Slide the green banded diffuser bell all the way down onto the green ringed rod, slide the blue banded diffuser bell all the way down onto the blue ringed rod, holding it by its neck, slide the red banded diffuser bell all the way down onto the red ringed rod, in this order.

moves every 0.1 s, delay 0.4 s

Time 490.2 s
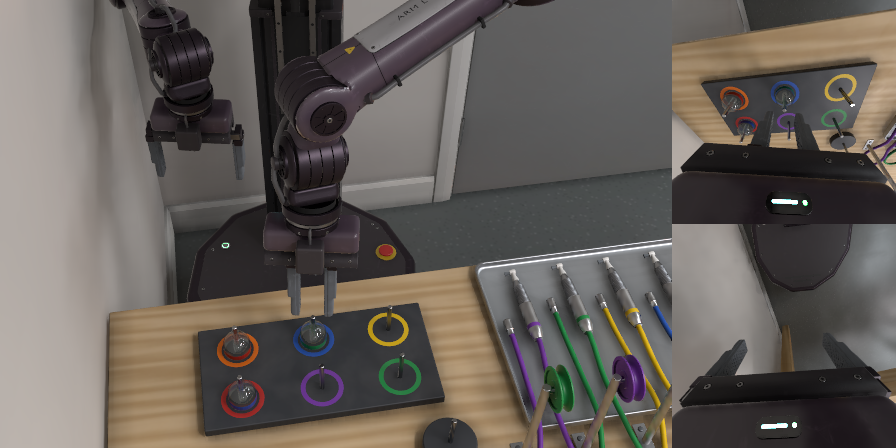C548 R450734486500600500600500494110e417698568 L494722411499597474600500495030e555625461

L500507502
L500501501
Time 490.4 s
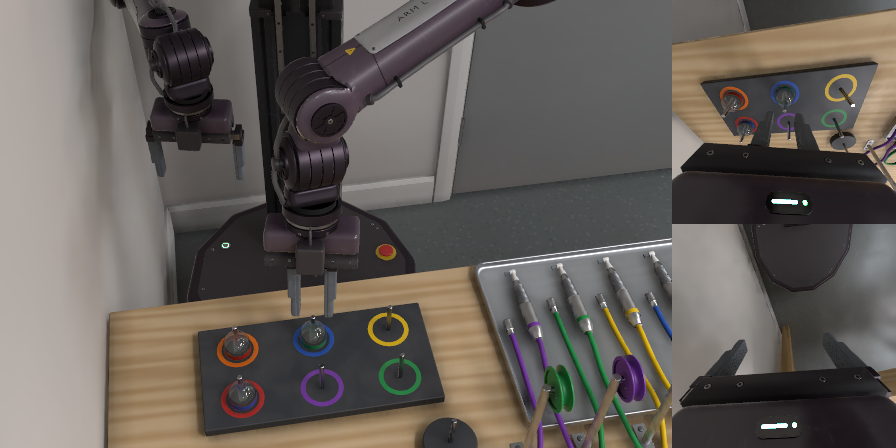C548 R450734486500600500600500494110e417698568 L494723411499597474600500495030e555626461

hold
hold
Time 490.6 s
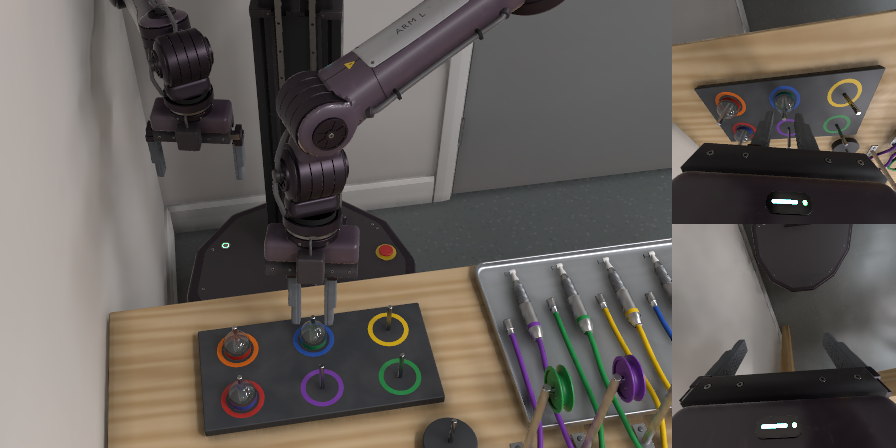C548 R450734486500600500600500494110e417698568 L494727411499597474600500495030e554628461

hold
hold
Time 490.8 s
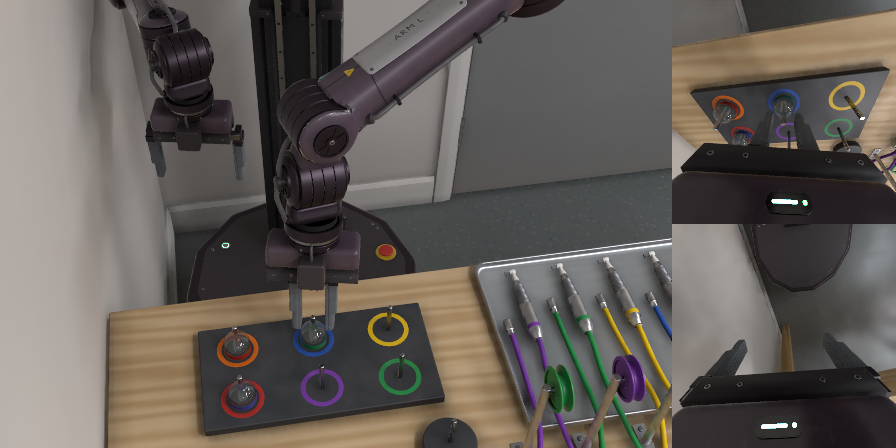C548 R450734486500600500600500494110e417698568 L494729411499597474600500494030e554628460

hold
hold
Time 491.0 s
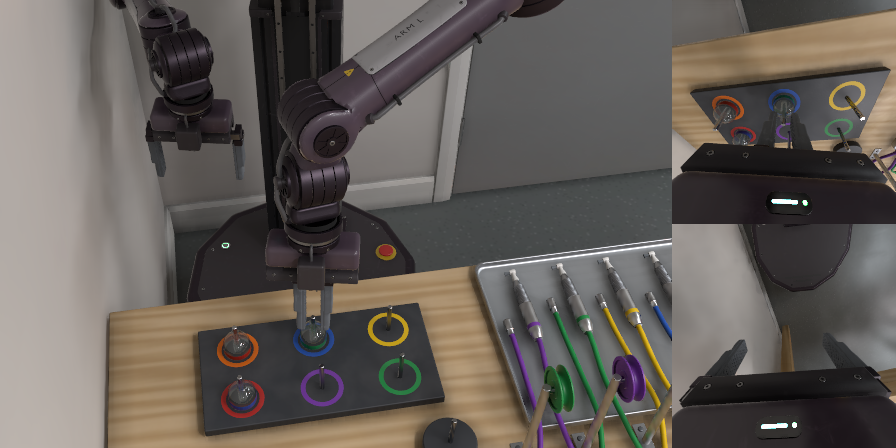C548 R450734486500600500600500494110e417698568 L494729411499597474600500494012e554628460

L500495501
L500490501
L500482501
L500475501
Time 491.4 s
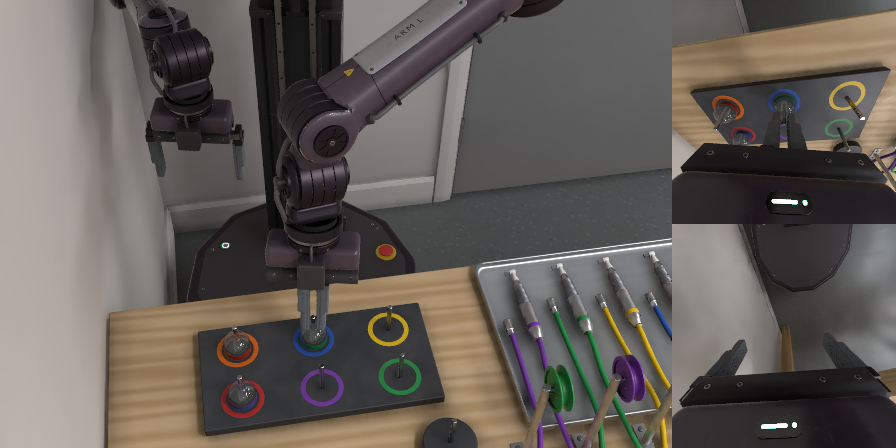C548 R450734486500600500600500494110e417698568 L494729411498597474600500494009e554628460

L500471501
L502471501
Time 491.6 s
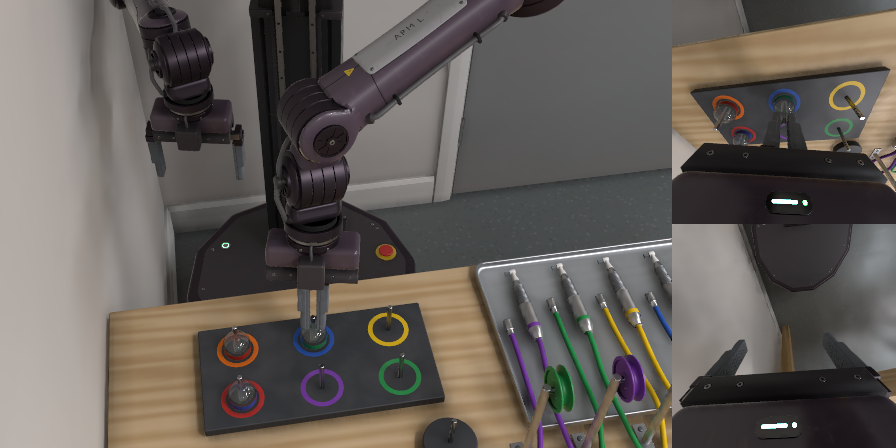C548 R450734486500600500600500494110e417698568 L494728411498597474600500494009e554628460

L507475498e506485503
L514480494
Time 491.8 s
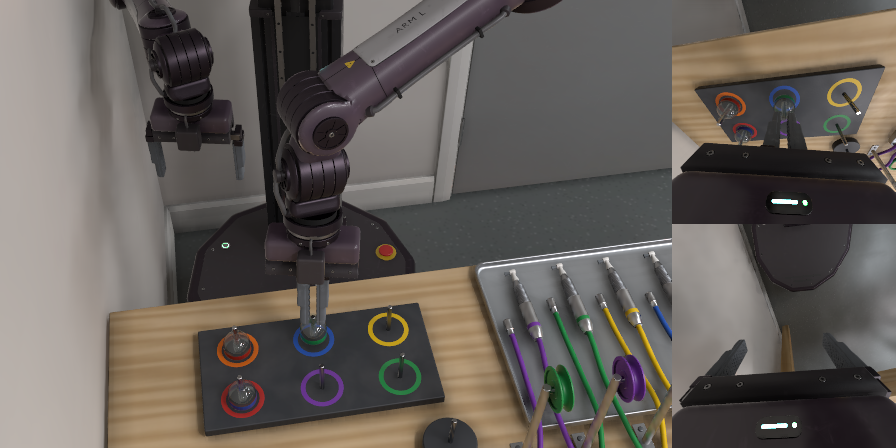C548 R450734486500600500600500494110e417698568 L494725411499597474600500494009e554626461

L525488488
L534494483
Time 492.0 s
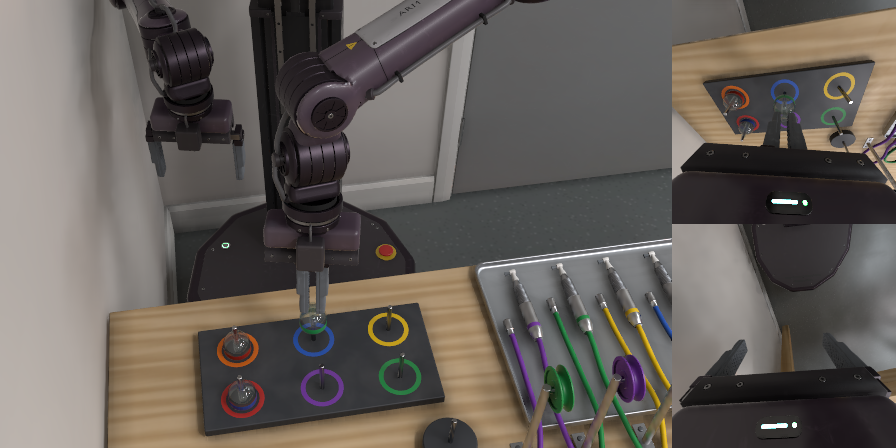C548 R450734486500600500600500494110e417698568 L494719411498597474600500494009e556623461

L539498481
L539500481
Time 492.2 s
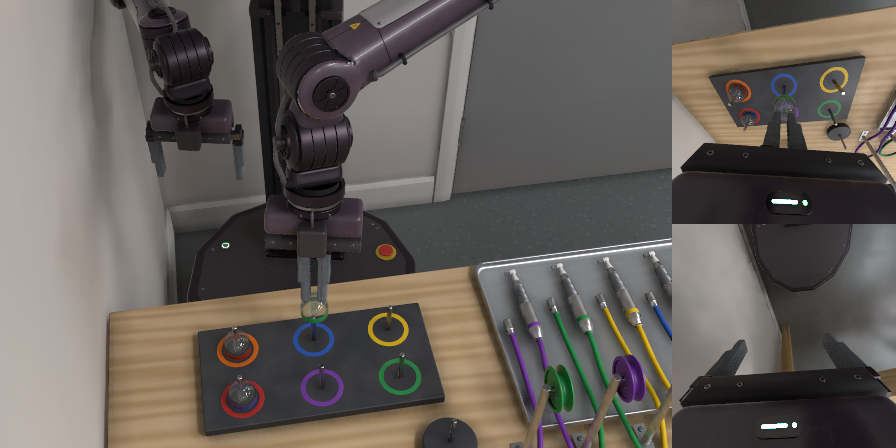C548 R450734486500600500600500494110e417698568 L495713411498597474600500494009e557620462

L534503484e512500505
L527506487
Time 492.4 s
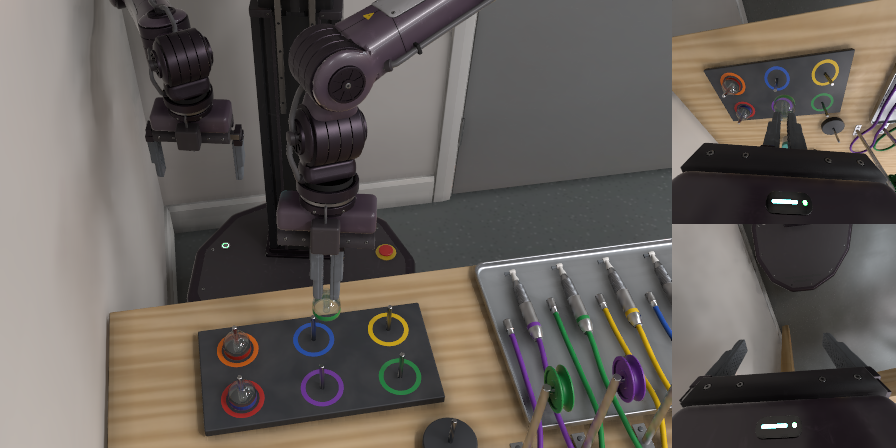C548 R450734486500600500600500494110e417698568 L502710407499597474600500494009e563618464

L517509492
L508512497
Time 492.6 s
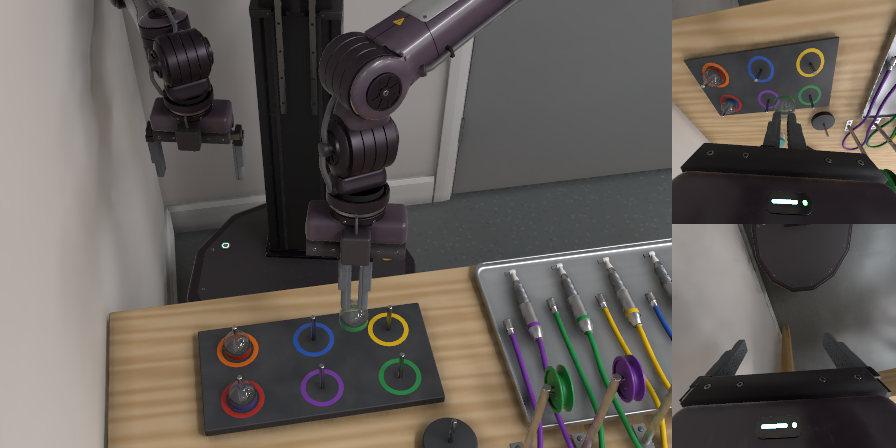C548 R450734486500600500600500494110e417698568 L509710403498597474600500494009e565619464

L502509500
L499504501
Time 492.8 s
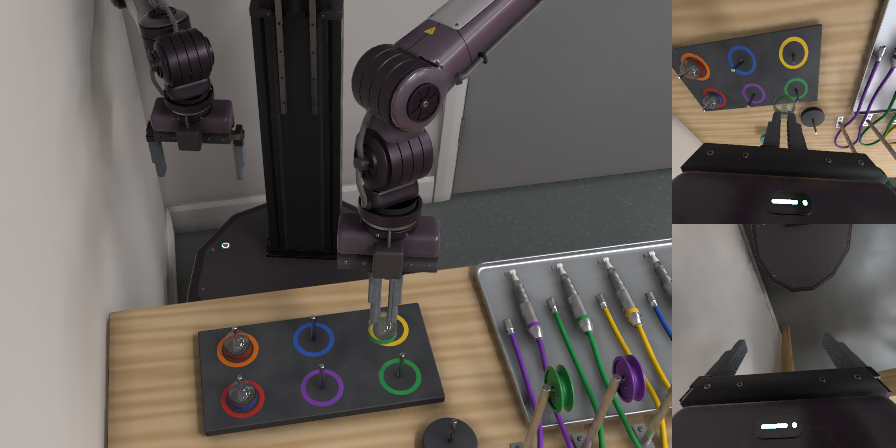C548 R450734486500600500600500494110e417698568 L517711400498597475600500494009e568619466

L499501501
hold
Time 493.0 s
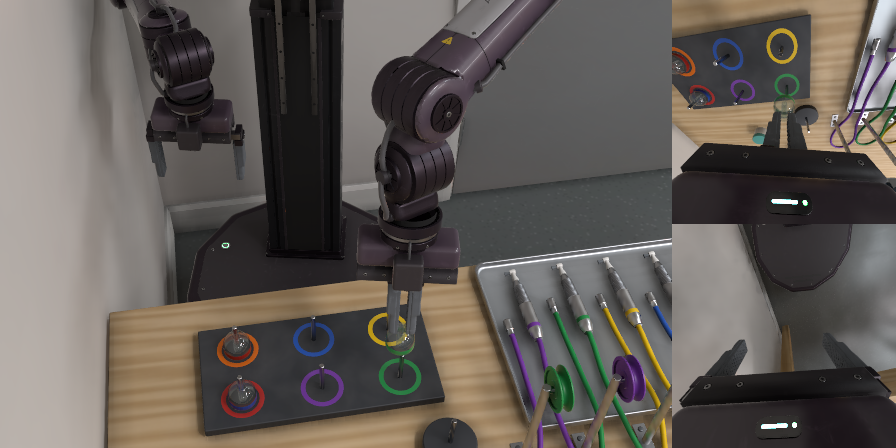C548 R450734486500600500600500494110e417698568 L521713397498597475600500494009e570620466

hold
hold
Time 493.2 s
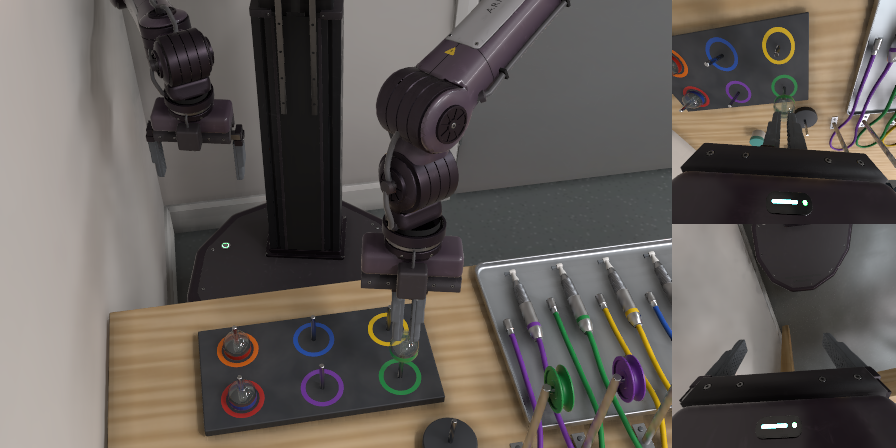C548 R450734486500600500600500494110e417698568 L522715397498597475600500494009e570621466

hold
hold
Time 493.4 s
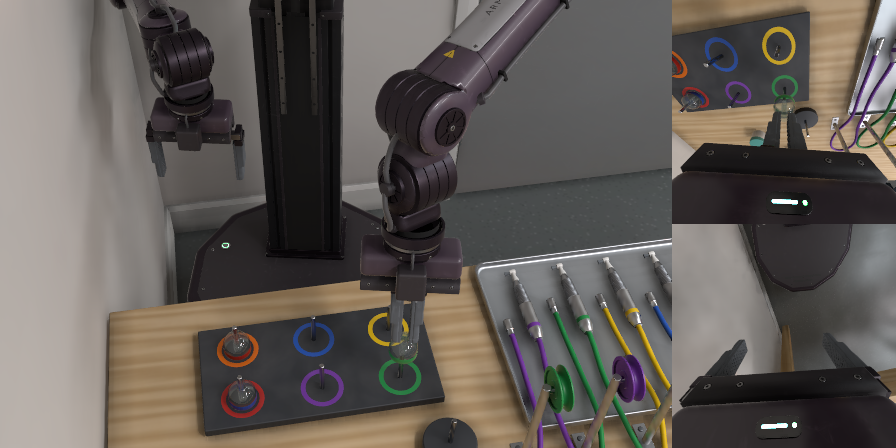C548 R450734486500600500600500494110e417698568 L522716397498597474600500494009e569621466

L499498502
hold
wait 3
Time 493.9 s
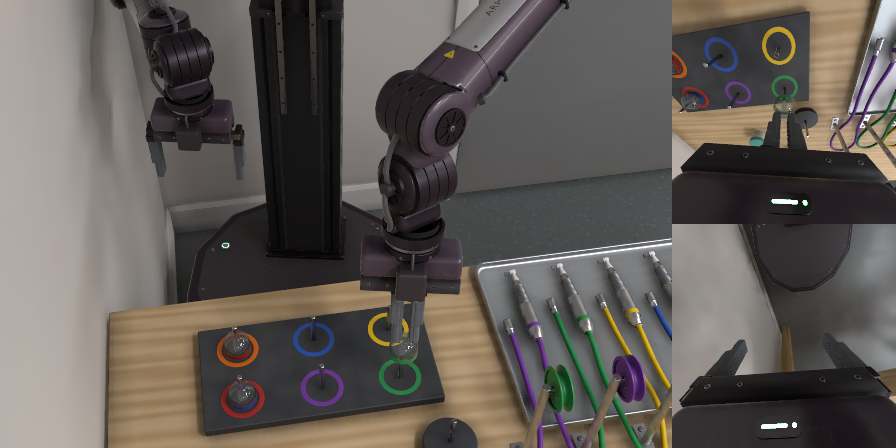C548 R450734486500600500600500494110e417698568 L522716397498597474600500494009e569621466

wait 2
L499500501
L499501500
L500502500
L500504501
L500504501
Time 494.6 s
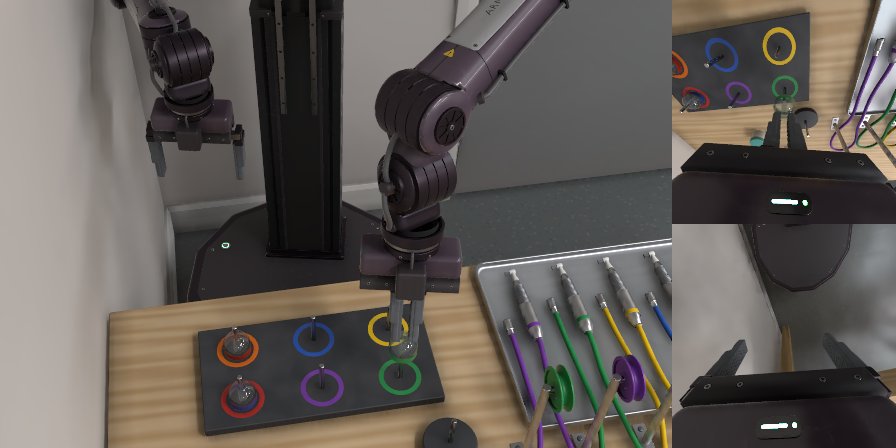C548 R450734486500600500600500494110e417698568 L522716397498597474600500494009e569621466

L500504501
L499504501
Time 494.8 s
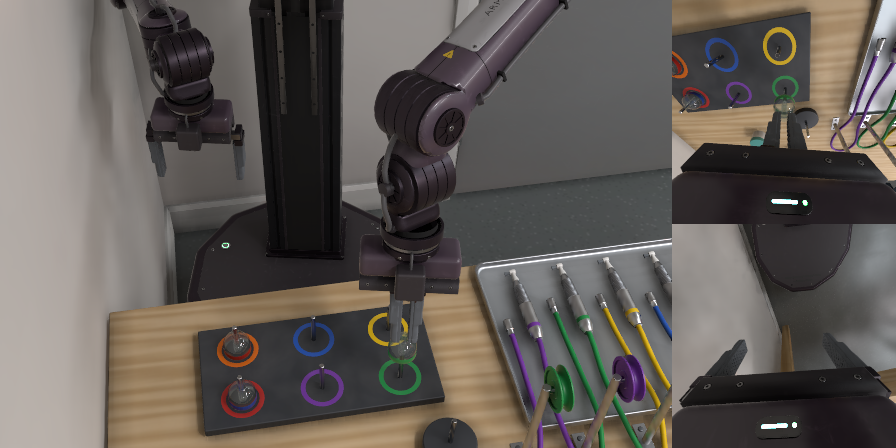C548 R450734486500600500600500494110e417698568 L521716397498597474600500494009e569622466

hold
L500499501
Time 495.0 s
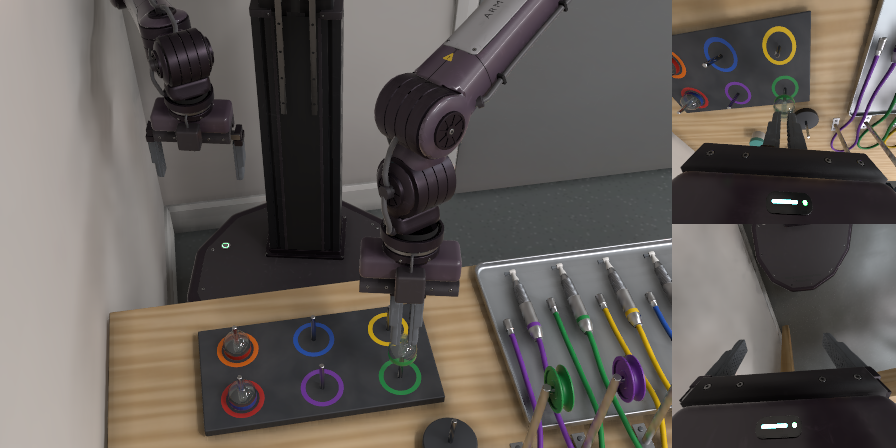C548 R450734486500600500600500494110e417698568 L522717397498597474600500494009e569622466

hold
hold
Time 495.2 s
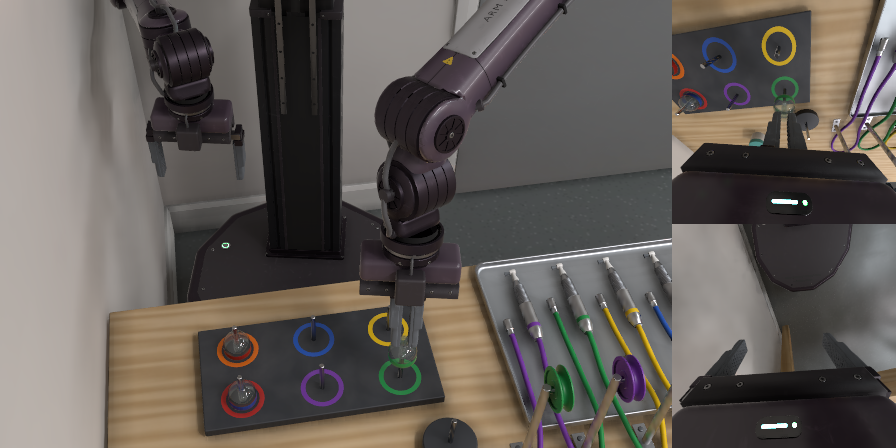C548 R450734486500600500600500494110e417698568 L522718397498597474600500494009e569622466

L499507501
L499515501
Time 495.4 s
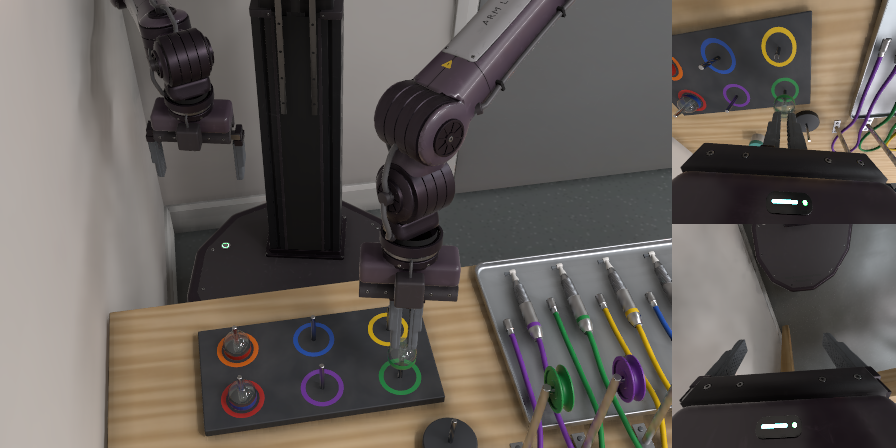C548 R450734486500600500600500494110e417698568 L521719397499597475600500494009e569623465

L500521501
L500521501e494511497
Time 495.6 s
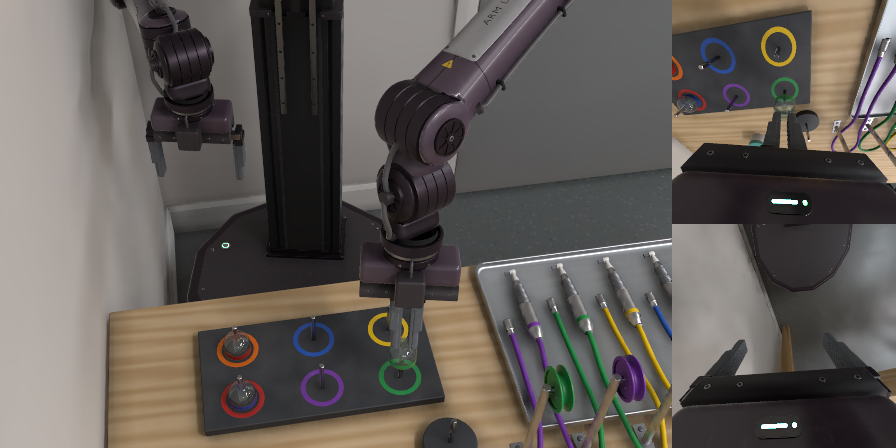C548 R450734486500600500600500494110e417698568 L522719397498597474600500494009e569623465

L500516501e496506498
L500508501
